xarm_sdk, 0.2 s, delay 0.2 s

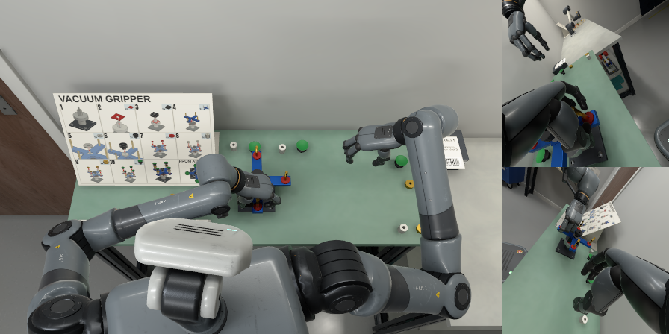R 359 -453 212, 0 0 -100, 50 87 0, 46, tips 17 15 123, 26 78 125, 6 78 125, -13 40 66. L 346 -171 110, -3 0 -100, 8 100 0, 13, tips 17 -26 108, 26 -67 109, 6 -43 73, -13 -41 64. Camera -39 -46 1141, 43 -12 -89, -25 -97 0
right.set_servo_cartesian([359.3, -452.9, 212.5, -179.9, 0.3, 150.0])
right.set_gripper_position(410)
right.move_thumb(16.6, 15.5, 123.3)
right.move_index(26.4, 78.1, 125.0)
right.move_middle(5.6, 78.4, 124.5)
right.move_ring(-13.1, 40.3, 66.4)
left.set_servo_cartesian([346.3, -170.8, 109.9, -180.0, -1.5, 175.6])
left.set_gripper_position(112)
left.move_thumb(16.7, -25.7, 107.9)
left.move_index(25.8, -66.6, 108.9)
left.move_middle(5.6, -43.0, 72.8)
left.move_ring(-13.2, -40.9, 63.8)

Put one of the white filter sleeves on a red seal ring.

right.set_servo_cartesian([359.2, -453.0, 212.5, -179.9, 0.4, 150.0])
right.set_gripper_position(408)
right.move_thumb(16.7, 14.9, 123.3)
right.move_index(26.6, 78.1, 125.0)
right.move_middle(5.6, 78.4, 124.6)
left.set_servo_cartesian([346.6, -170.1, 141.6, -180.0, -1.5, 175.6])
left.set_gripper_position(114)
left.move_thumb(16.7, -25.9, 107.9)
left.move_index(25.5, -66.8, 109.3)
left.move_middle(5.6, -43.5, 74.2)
left.move_ring(-13.4, -40.6, 65.8)
